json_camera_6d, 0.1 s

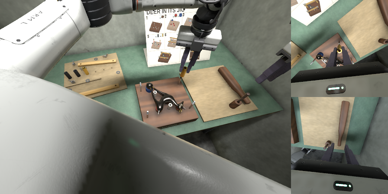R 506 -77 485, 0 51 86, 98 -19 11, 44. L 173 -124 504, 0 51 86, 97 21 -12, 19. Base. Head 25 59. Camera 540, 0 -51 -86
{"right": {"position": [0.506, -0.077, 0.485], "rotation": [-0.222, -0.835, 0.503, 0.975, -0.192, 0.112], "gripper": 0.044}, "left": {"position": [0.173, -0.124, 0.504], "rotation": [0.242, -0.834, 0.495, 0.970, 0.208, -0.124], "gripper": 0.019}, "base": [0.000, 0.000, 0.000], "head": [0.436, 1.034]}

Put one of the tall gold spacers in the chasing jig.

{"right": {"position": [0.506, -0.077, 0.485], "rotation": [-0.222, -0.835, 0.503, 0.975, -0.192, 0.112], "gripper": 0.044}, "left": {"position": [0.174, -0.128, 0.510], "rotation": [0.243, -0.835, 0.495, 0.970, 0.209, -0.124], "gripper": 0.000}, "base": [0.000, 0.000, 0.000], "head": [0.436, 1.034]}
